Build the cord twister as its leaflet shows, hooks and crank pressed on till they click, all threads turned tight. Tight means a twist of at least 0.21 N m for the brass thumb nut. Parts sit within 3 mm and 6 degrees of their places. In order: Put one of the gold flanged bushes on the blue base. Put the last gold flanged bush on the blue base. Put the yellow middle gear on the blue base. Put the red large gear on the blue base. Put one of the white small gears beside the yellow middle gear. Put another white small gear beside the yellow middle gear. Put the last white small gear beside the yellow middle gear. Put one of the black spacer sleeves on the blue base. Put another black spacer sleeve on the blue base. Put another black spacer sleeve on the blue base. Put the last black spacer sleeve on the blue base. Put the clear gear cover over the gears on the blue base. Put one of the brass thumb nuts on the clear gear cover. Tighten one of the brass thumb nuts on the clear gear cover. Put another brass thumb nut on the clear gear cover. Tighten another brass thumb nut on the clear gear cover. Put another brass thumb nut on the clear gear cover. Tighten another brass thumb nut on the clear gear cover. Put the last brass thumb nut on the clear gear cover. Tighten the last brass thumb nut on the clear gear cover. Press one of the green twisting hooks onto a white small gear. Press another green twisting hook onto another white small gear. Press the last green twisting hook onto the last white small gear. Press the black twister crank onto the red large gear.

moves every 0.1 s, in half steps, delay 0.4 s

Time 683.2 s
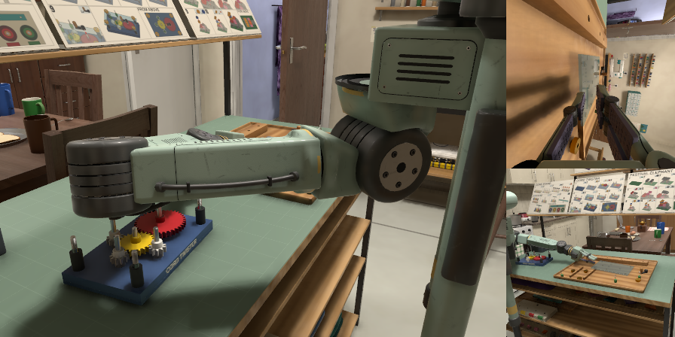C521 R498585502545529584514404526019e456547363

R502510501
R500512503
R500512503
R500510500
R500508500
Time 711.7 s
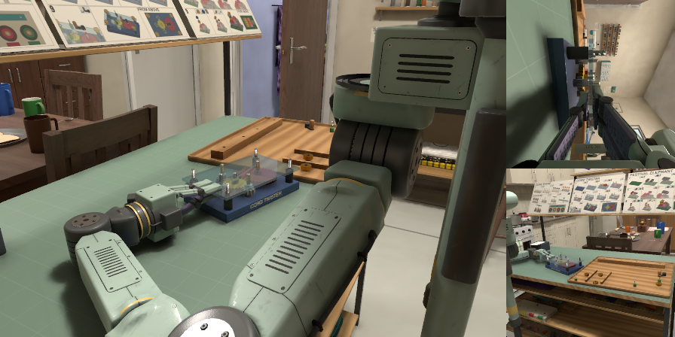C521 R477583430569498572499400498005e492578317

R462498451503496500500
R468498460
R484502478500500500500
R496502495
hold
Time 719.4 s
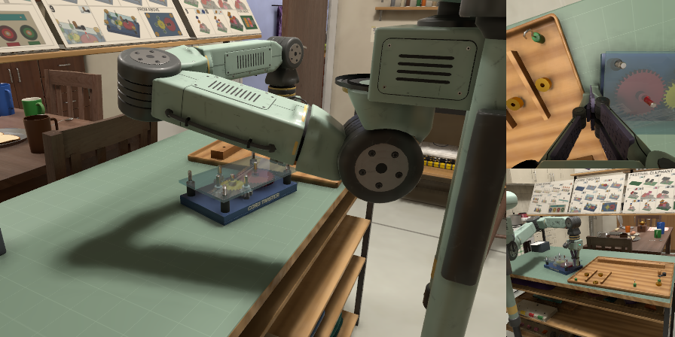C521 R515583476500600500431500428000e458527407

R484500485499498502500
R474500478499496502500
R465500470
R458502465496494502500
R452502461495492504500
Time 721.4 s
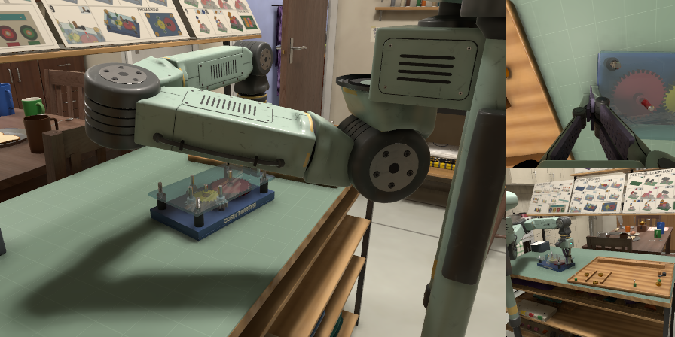C521 R498583462501600503437503422000e455530380

R488502486496496502500
hold
hold
R480502480496494502500
R472502474496492502500
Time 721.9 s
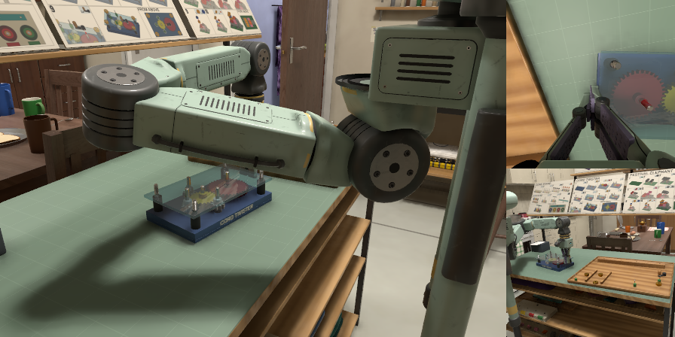C521 R497583461501600502438502421000e455530380

R462502464496490502500
R455502453495488504500
R450502447492488504500
R448502443492488504500
R448502440492486504500
R449502438492486504500
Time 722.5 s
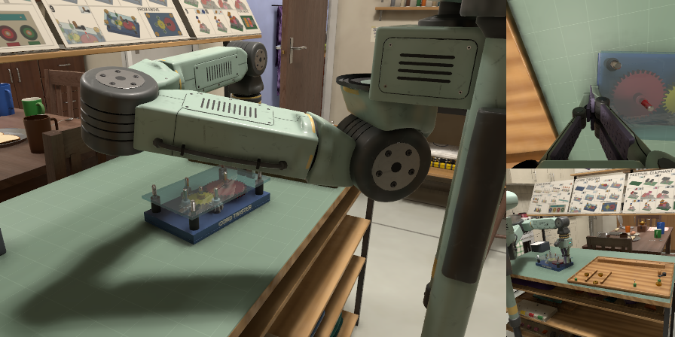C521 R495583459502600503440504420000e455531375

R451502442492488504500
R453500443491488505500
R451500439492486504500
R453500436492486504500
R455500437492488504500
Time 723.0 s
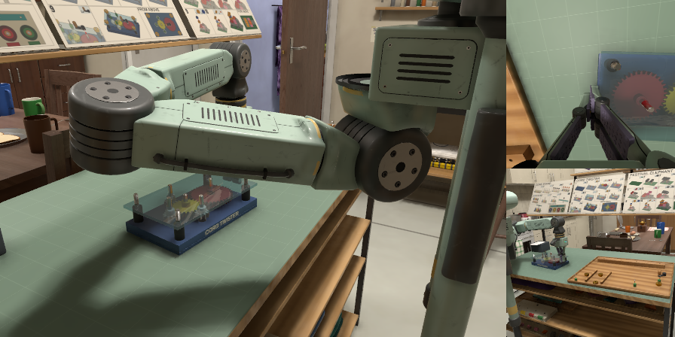C521 R487583452502600503444504417000e457533364

R455500437492488504500
R453500436492486504500
R455502437492486504500
R456502436490488503500
R457500434490488503500
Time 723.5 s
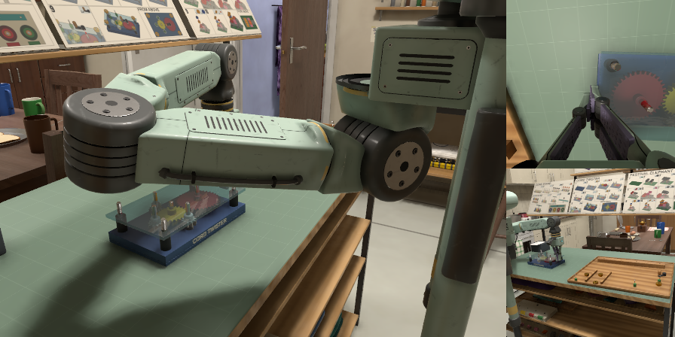C521 R480583443501600503449503414000e459534354

R458500437492486504500
R470500454496490502500
R472500458496490502500
R473500456496490502500
R473500456496490502500
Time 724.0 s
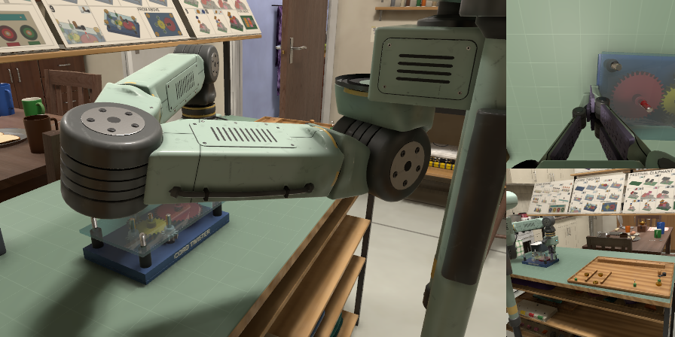C521 R472583432500600502454502411000e464536343

R476500459
R480500464496492502500e518490476
R482500468e519478479
Re514480485
R491500483
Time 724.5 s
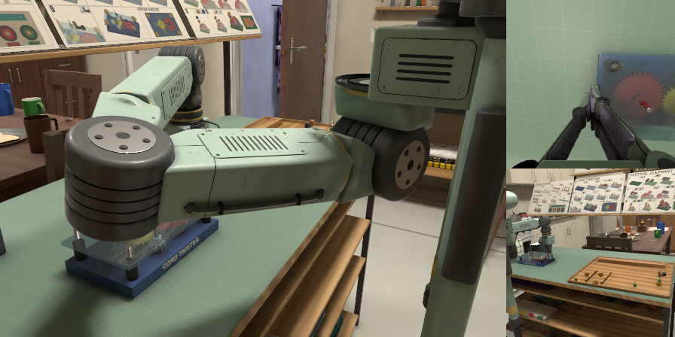C521 R468583426500600502457502410000e468538336

R498500493e503482500
R502498501e500474507
R505494509497498500500e495476516
R509488515497500500500
R509470517
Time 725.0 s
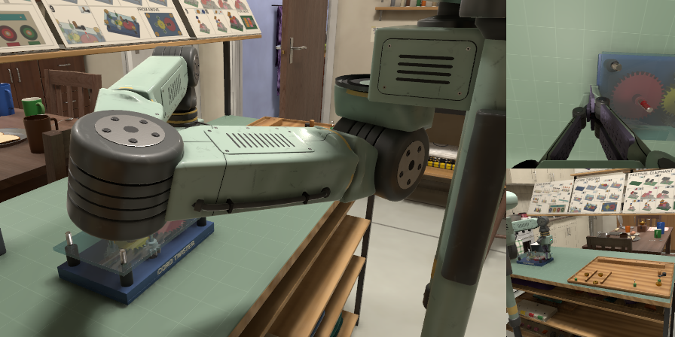C521 R466583424500600501459501409000e470534334

R507454513
R504452508
R504460508
R502472507
R500486503
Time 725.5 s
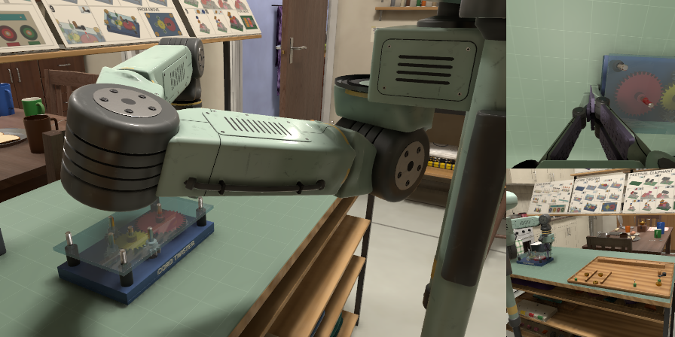C521 R468577427499600499459499409000e468528338

hold
hold
R500500500
hold
hold
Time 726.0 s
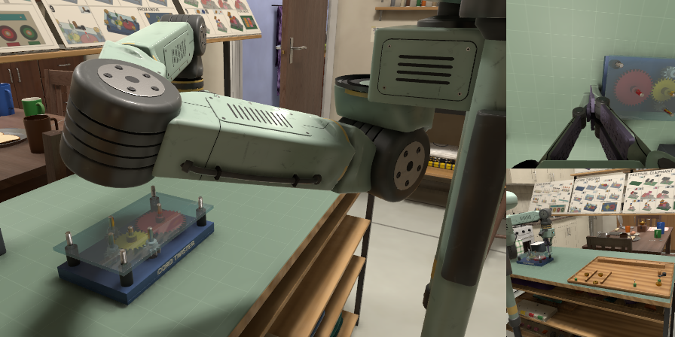C521 R469571429500600499459499409000e468525340

R507502523
R515506549
R522508573
R527510589500502500500
R530512596
R530512599
R531510597502502501500
R532510600
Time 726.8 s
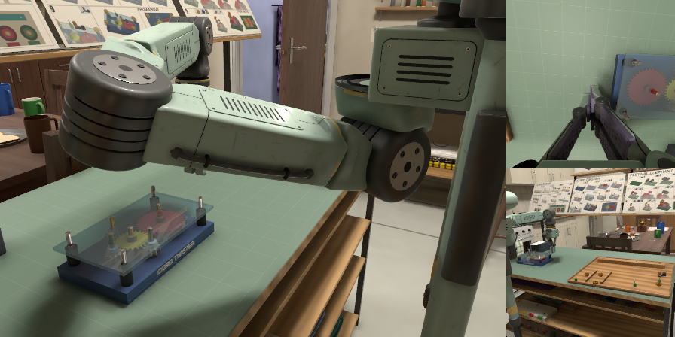C521 R472572440500600499459499409000e462522354

R530512599
R530512596503502500500
R530510599
R530510596
R527510589502502501500
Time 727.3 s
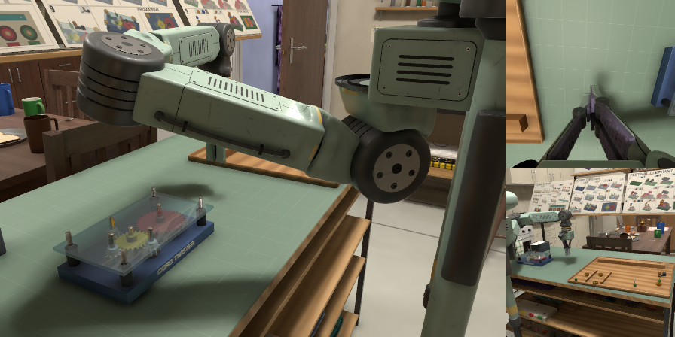C521 R481575466499600499458499409000e458520383

R526510581
R518516562
R511520544503502500500
R506520525
R502516507
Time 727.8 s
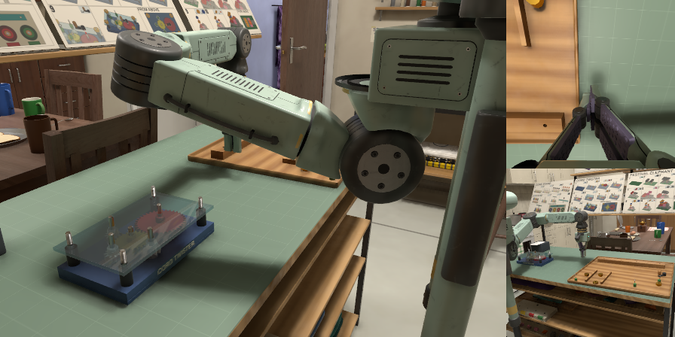C521 R488578492500600499456499410000e461521409

R500510500
hold
hold
hold
hold
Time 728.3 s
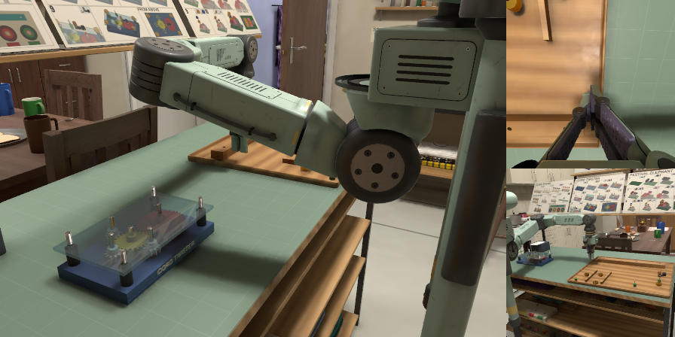C521 R491582500500600500455500410000e462523414

hold
hold
R498500499
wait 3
R500514500
R498526499
R498532499
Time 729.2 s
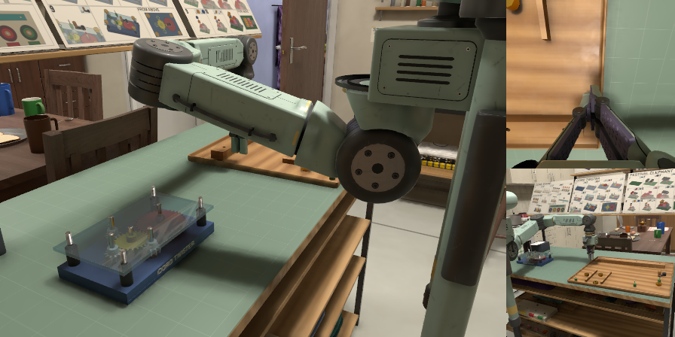C521 R491583500500600500455500410000e461523414

R500530500e499506502
R501526498
R499518494
R496510492
R496504489
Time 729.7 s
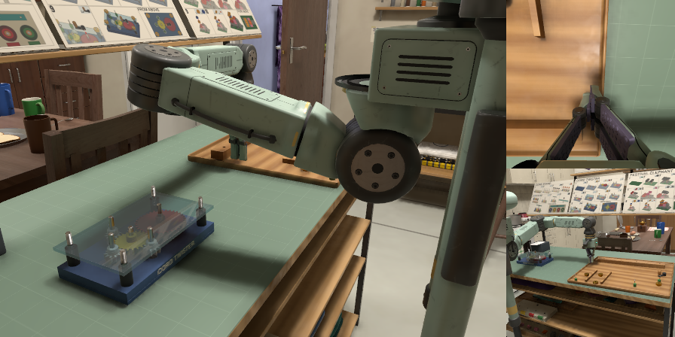C521 R490589500500600500456500410000e461526414

R494500488
R493500487498500499500
R488500483
R486500482
R483500479
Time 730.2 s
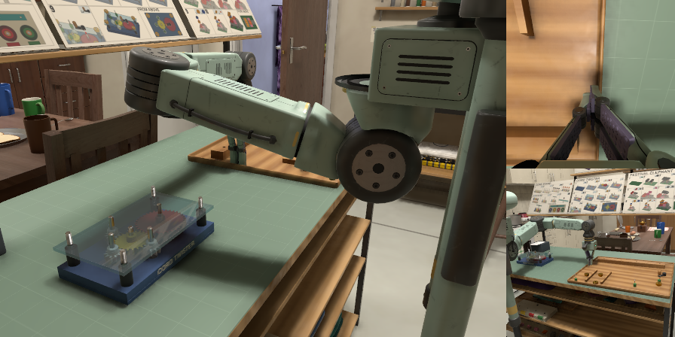C521 R490591498500600501456500410000e460526412

R481500478
R480500477
R481500478500502500500
R480500477
R481500478
